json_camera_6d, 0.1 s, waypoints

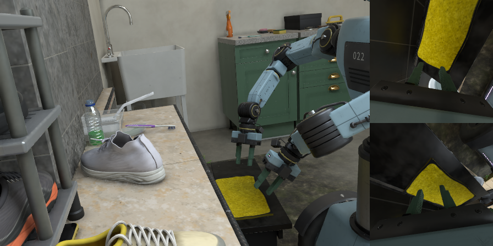R 238 157 1360, -10 100 0, 80 8 -60, 41. L 262 216 1126, -53 80 29, 85 47 24, 40. Camera 1048, -11 -95 -29
{"right": {"position": [0.238, 0.157, 1.360], "rotation": [0.593, 0.055, 0.803, 0.799, 0.081, -0.595], "gripper": 0.041}, "left": {"position": [0.262, 0.216, 1.126], "rotation": [-0.053, -0.370, 0.927, 0.849, 0.472, 0.237], "gripper": 0.040}}

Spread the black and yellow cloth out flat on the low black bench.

{"right": {"position": [0.235, 0.200, 1.360], "rotation": [0.592, 0.060, 0.804, 0.800, 0.077, -0.595], "gripper": 0.041}, "left": {"position": [0.239, 0.246, 1.150], "rotation": [-0.052, -0.373, 0.926, 0.849, 0.472, 0.238], "gripper": 0.040}}
